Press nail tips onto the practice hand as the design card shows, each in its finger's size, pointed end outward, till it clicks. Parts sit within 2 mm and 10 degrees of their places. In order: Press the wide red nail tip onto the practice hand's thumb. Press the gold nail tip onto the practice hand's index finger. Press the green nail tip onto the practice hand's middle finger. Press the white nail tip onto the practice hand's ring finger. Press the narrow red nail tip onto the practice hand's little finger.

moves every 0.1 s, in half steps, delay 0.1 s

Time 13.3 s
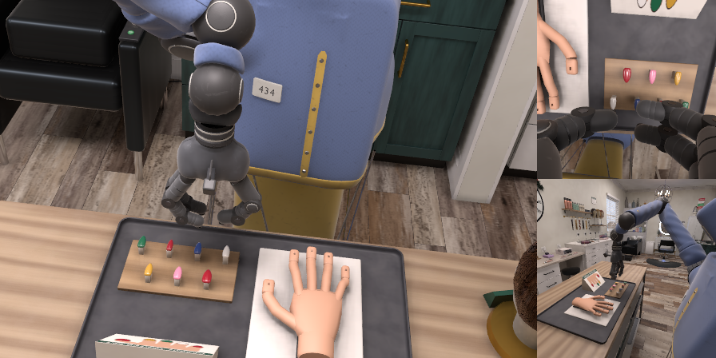C541 R485701447500600500401500511020t500478658i515520660m485520660e398583508

R500556472501500498500e502530460
R501560462
R501560467
R501556477
R500548490
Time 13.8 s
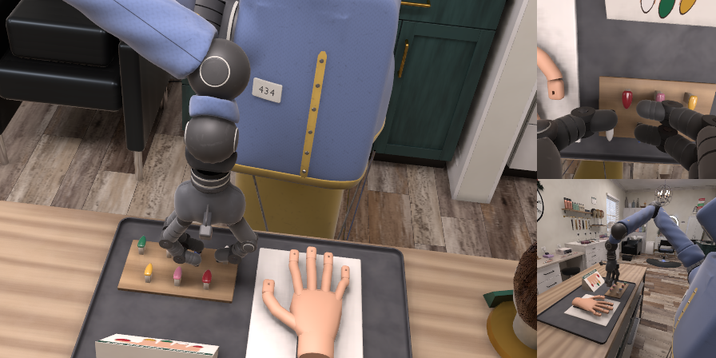C541 R485718439500600501401500511020t500478658i515520660m485520660e399591497

R501540498
R502528501e497514487
R503518503
hold
hold
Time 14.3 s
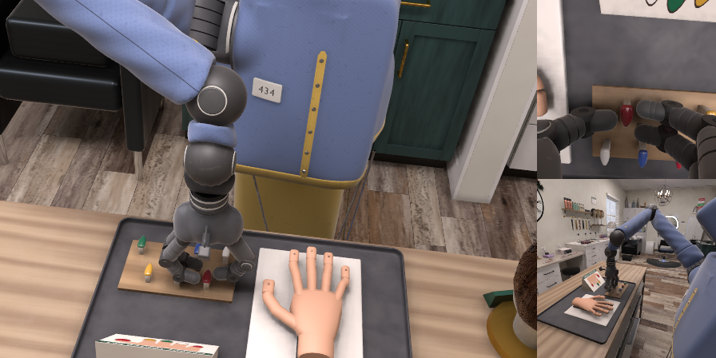C541 R485727438500600500401500511020t500478658i515520660m485520660e399596492

R502498501
Rt500505500i500496500m500496500
hold
Ri500496500m500496500
Rt500503500i500496500m500496500
Rt500503500i500496500m500496500
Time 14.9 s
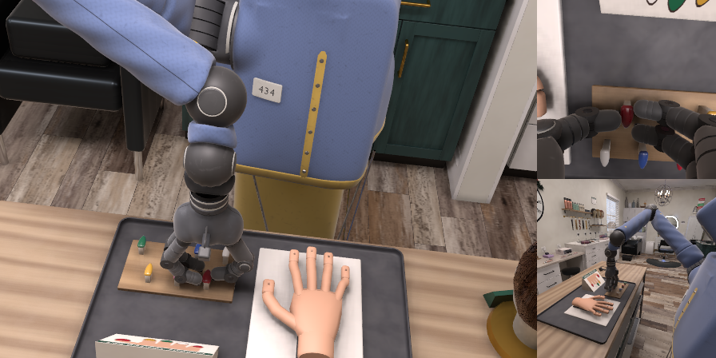C541 R485727438500600500401500511011t500483658i515517660m485517660e399596492

Rt500503500i500496500m500496500
Rt500503500i500495500m500495500
Rt500498500i500501500
Rt500499500i500500499m500500499
Rt500501499m500500499
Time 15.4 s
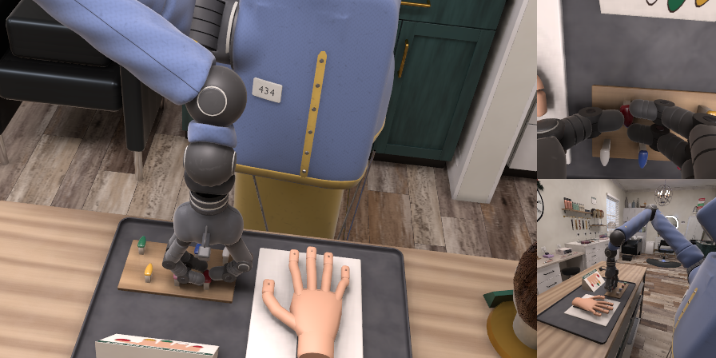C541 R485727438500600500401500511004t500485659i515512660m485512660e399596492

Ri500499500
R502494501
R502490501
R503488503
R503486503
